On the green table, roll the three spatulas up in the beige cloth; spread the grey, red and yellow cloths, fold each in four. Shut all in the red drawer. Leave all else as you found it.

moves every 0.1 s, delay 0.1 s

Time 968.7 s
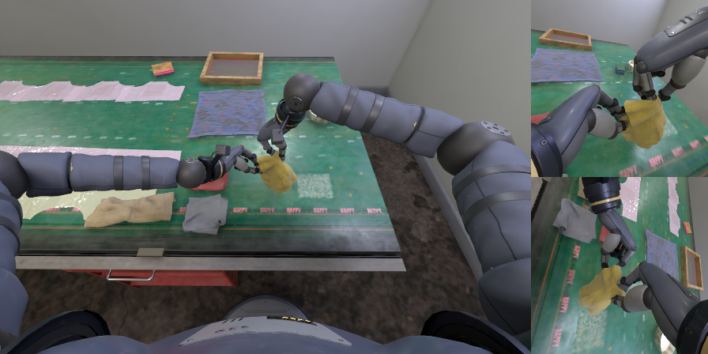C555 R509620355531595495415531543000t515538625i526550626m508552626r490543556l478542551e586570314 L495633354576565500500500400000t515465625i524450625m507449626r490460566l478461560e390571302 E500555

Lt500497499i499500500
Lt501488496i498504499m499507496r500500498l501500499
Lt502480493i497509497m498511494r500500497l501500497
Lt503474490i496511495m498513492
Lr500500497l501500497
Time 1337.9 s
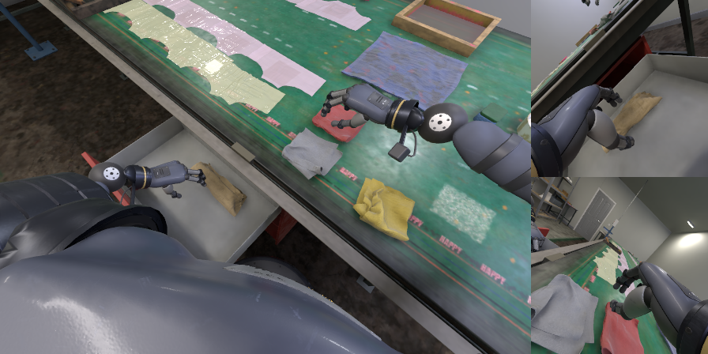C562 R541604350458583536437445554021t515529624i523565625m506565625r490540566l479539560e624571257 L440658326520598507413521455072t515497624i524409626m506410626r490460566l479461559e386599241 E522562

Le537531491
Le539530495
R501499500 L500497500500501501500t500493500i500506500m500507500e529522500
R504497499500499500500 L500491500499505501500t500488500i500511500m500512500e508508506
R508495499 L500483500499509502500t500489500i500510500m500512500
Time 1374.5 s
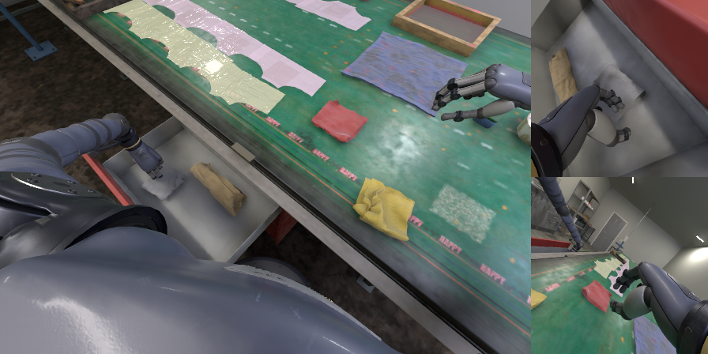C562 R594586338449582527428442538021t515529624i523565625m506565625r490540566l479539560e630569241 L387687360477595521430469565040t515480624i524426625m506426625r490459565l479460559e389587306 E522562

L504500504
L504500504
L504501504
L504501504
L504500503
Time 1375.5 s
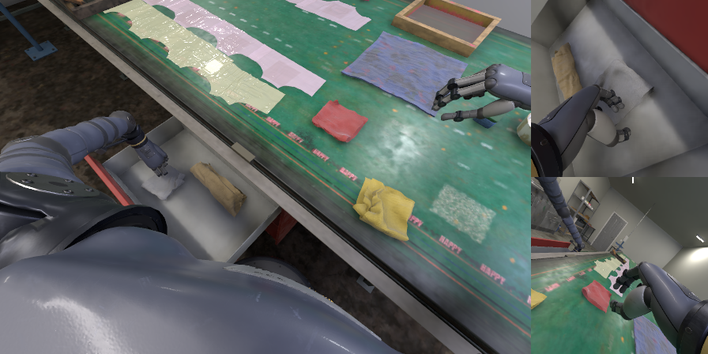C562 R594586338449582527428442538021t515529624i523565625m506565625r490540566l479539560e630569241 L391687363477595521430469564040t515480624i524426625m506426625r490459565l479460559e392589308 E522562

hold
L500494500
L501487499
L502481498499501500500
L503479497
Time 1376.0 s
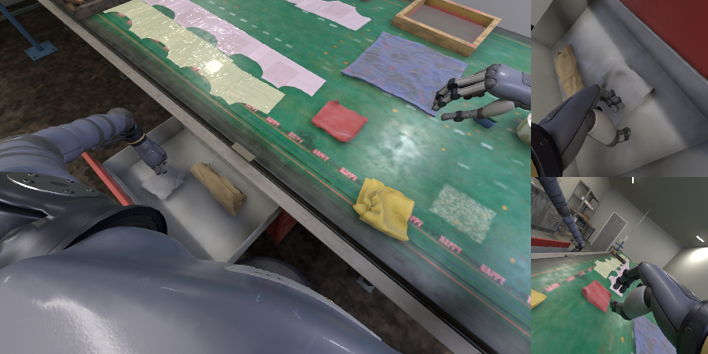C562 R594586338449582527428442538021t515529624i523565625m506565625r490540566l479539560e630569241 L391684363477595521430469564040t515480624i524426625m506426625r490459565l479460559e390587308 E522562

L504480495499500499500
L506482494
L509483493499500498500
L511484492498500498500
L512484490497500498500
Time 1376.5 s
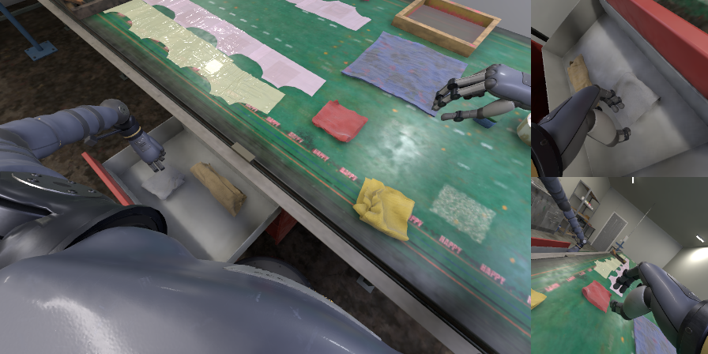C562 R594586338449582527428442538021t515529624i523565625m506565625r490540566l479539560e630569241 L395673360479596520430471565040t515480624i524426625m506426625r490459565l479460559e383578305 E522562

L514485489497500497500
L517487487497500496500
L518488486497500496500
L520489485496500496500
L522491484496500496500
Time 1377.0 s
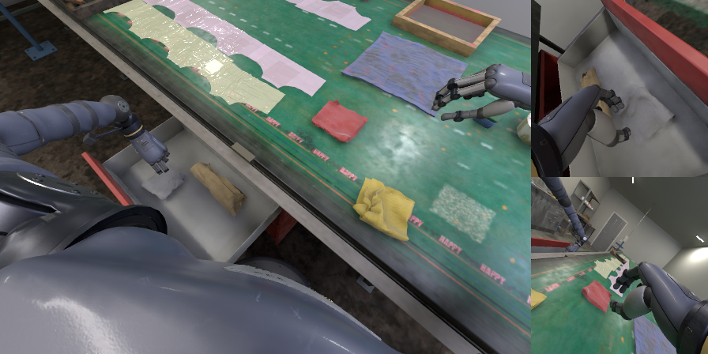C562 R594586338449582527428442538021t515529624i523565625m506565625r490540566l479539560e630569241 L404665353485598514428479567040t515480624i524426625m506426625r490459565l479460559e379571303 E522562

L519494485497500496500
L514496489497500497500
L507498494498499498500
L503500498
hold
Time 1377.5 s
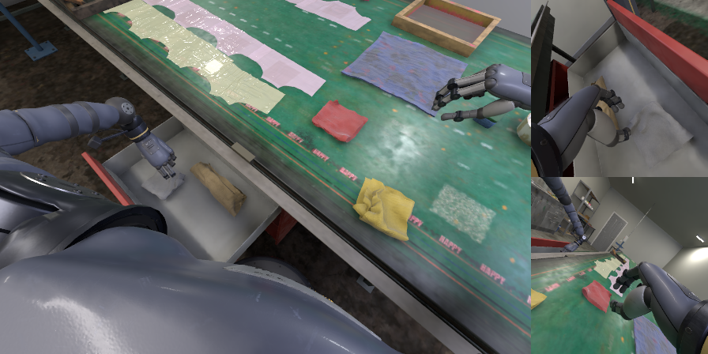C562 R594586338449582527428442538021t515529624i523565625m506565625r490540566l479539560e630569241 L412663347490599509427486567040t515480624i524426625m506426625r490459565l479460559e378569301 E522562

hold
L501489499499501499500
L503476498t500495500i500502500m500503499
L505465497498500498500t500498500m500502500
L508459496497500497500t500496500m500503500
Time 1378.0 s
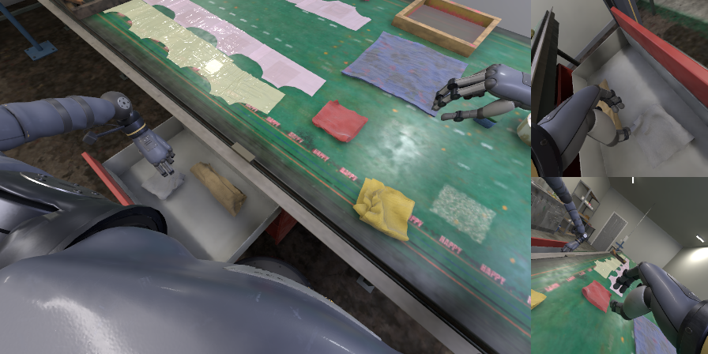C562 R594586337449582527428443538021t515529624i523565625m506565625r490540566l479539560e630569241 L413656346491599508427488568036t515478624i524427625m506427625r490459565l479460559e377565301 E522562

L510457496497500497500t500501500m500500501
L512458496497500497500
L514460496498500497500m500499500
L515461496498500498500
L517462496498500498500
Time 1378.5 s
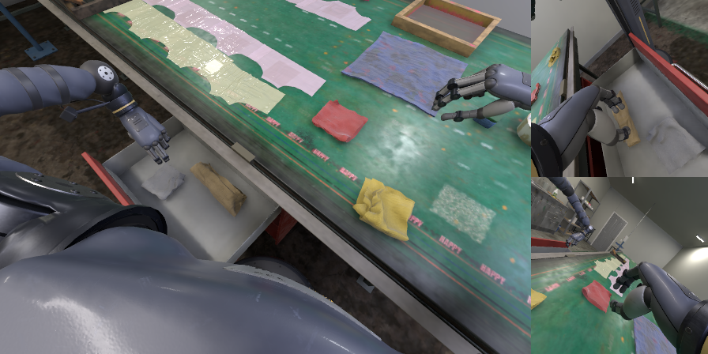C562 R594586338449582527428442538021t515529624i523565625m506565625r490540566l479539560e630569241 L419633343496600504427495568036t515478624i524428625m506428626r490459565l479460559e374552299 E522562

L519462497498500497500
L524461499498500497500
L528461500498500497500
L531464502499500497500
L534467503
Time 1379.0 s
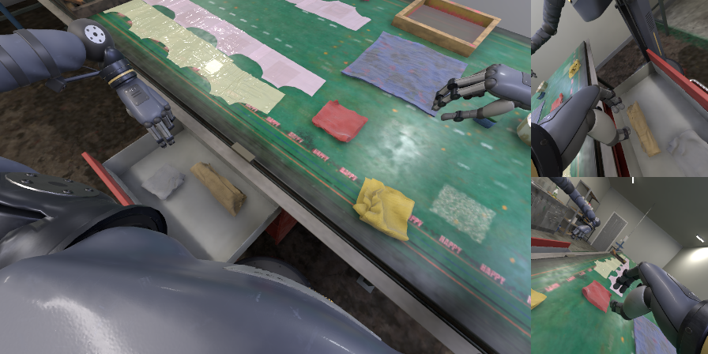C562 R594586338449582527428442538021t515529624i523565625m506565625r490540566l479539560e630569241 L433611343501600501427500568036t515479624i524428625m506428625r490459565l479460559e374548298 E522562

L536474504500500498500
L536482504499500497500
L536490504
L537497505500500498500
L539500506
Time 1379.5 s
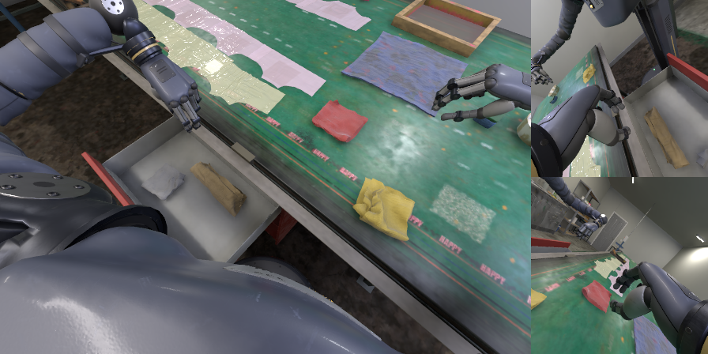C562 R594586338449582527428443538021t515529624i523565625m506565625r490540566l479539560e630569241 L453601344505600500427504568036t515479624i524428625m506428625r490459565l479460559e381564308 E522562

L541500507
L543500507500500499500
L544500508500500498500
L544500509
L544500510
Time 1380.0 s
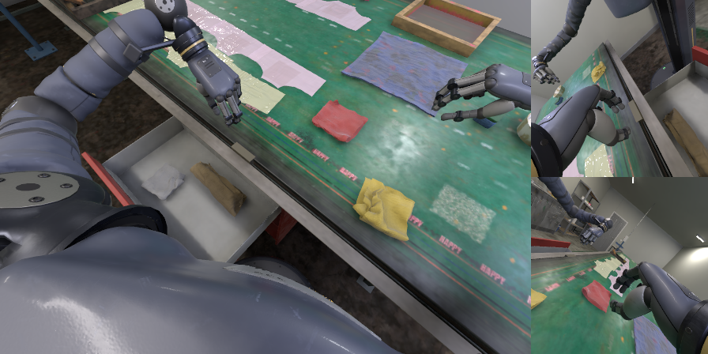C562 R594586338449582527428443538021t515529624i523565625m506565625r490540566l479539560e630569241 L479601349507600500427505568036t515479624i524428625m506428625r490459565l479460559e402579324 E522562

L545500511501499499500
L545500511501499498500
L544500512
L542500512
L541500513500500498500
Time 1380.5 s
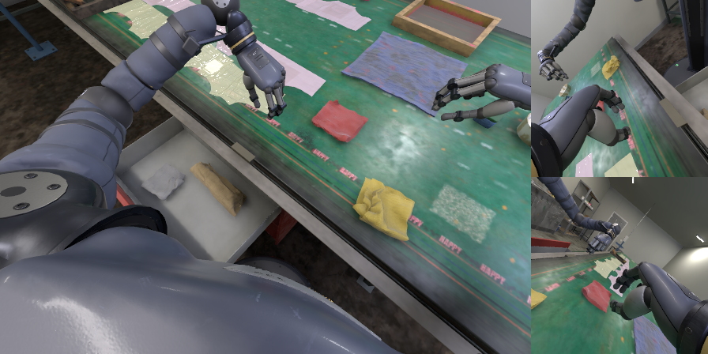C562 R594586338449582527428443538021t515529624i523565625m506565625r490540566l479539560e630569241 L501601355508600500427506568036t515479624i524428625m506428625r490459565l479460559e419582333 E522562

L540502513
L539505514501500498500
L539508515
L538512515501500498500
L537515515
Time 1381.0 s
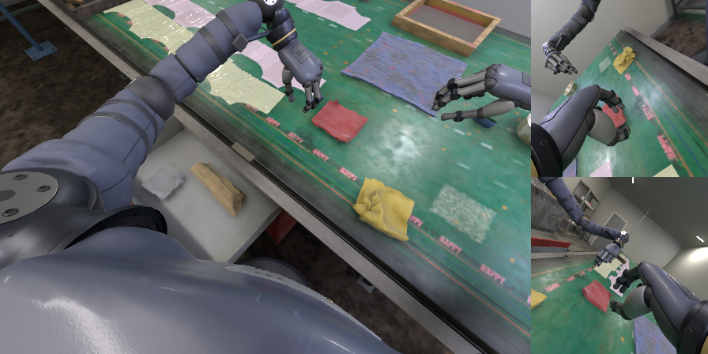C562 R594586338449582527428443538021t515529624i523565625m506565625r490540566l479539560e630569241 L524604363511599500427508568036t515479624i524428625m506428625r490459565l479460559e440581339 E522562

L537516516501500498500
L536517516501500498500
L530515514500500498500
L521512511
L511506506501500499500
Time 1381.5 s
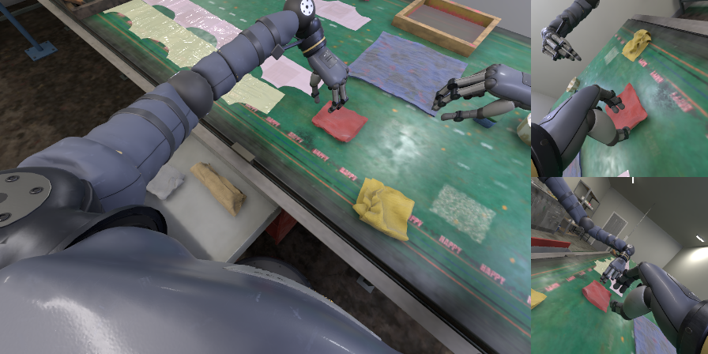C562 R594586338449582527428443538021t515529624i523565625m506565625r490540566l479539560e630569241 L542612371514599500428510568036t515479624i524428625m506428625r490459565l479460559e461579340 E522562

hold
hold
hold
L499503501i500499500
L499506502500500499500t500496500i500501500m500503499
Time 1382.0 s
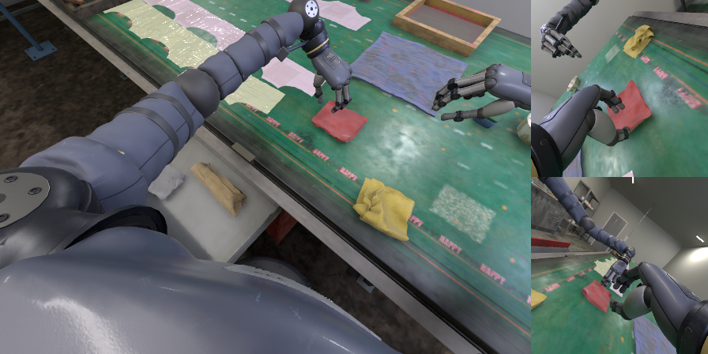C562 R594586338449582527428442538021t515529624i523565625m506565625r490540566l479539560e630569241 L544613372514599501428510568036t515479624i524428625m506428625r490459565l479460559e465578339 E522562

L498509502499500499500t500499501m500502500
L497510503499500499500t500496500i500502500m500503500
L497511503499500498500t500501500i500501500m500500501
L498511503m500499500
L498510503499500499500m500499500
